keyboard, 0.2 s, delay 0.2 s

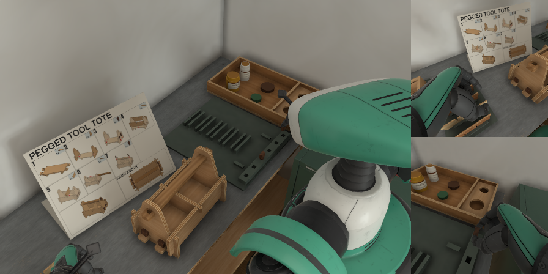R 294 1034 1133, -38 88 28, 59 0 81, 7, tips 16 32 124, 16 63 125, 7 45 62, -10 43 56, -22 42 51. L -269 937 517, 38 86 33, 65 0 -76, 20, tips 15 -22 124, 15 -71 125, 6 -44 74, -10 -40 66, -21 -39 60. Base. Camera 1131, 0 70 71, 100 0 0

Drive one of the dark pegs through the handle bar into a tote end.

R> a24 r15 s18 q8 x7 L> x1
